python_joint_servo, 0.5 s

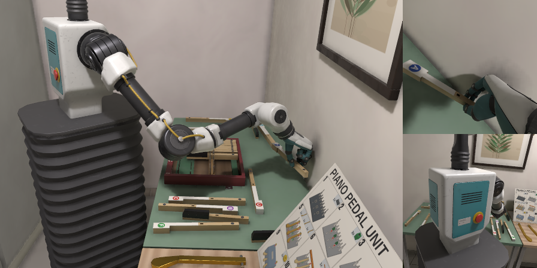R joints 20 40 84 26 -66 19, 527 -526 80, 3 -2 -100, 93 -38 3, 7, tips 15 35 125, 24 57 126, 6 58 125, -10 41 57, -22 41 52. Torso joints 354. Base. Camera -349 -1190 665, 53 74 -42, 82 -57 2
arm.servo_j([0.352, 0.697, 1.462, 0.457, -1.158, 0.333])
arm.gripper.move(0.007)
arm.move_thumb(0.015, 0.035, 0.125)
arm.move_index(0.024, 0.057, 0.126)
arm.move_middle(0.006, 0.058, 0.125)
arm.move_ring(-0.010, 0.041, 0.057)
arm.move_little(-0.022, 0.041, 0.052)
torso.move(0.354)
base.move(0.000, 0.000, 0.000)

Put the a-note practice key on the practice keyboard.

arm.servo_j([0.165, 0.843, 1.778, 0.717, -1.174, 0.231])
arm.gripper.move(0.000)
arm.move_thumb(0.017, 0.051, 0.119)
arm.move_index(0.022, 0.048, 0.123)
arm.move_middle(0.006, 0.051, 0.122)
arm.move_ring(-0.011, 0.041, 0.057)
arm.move_little(-0.021, 0.041, 0.052)
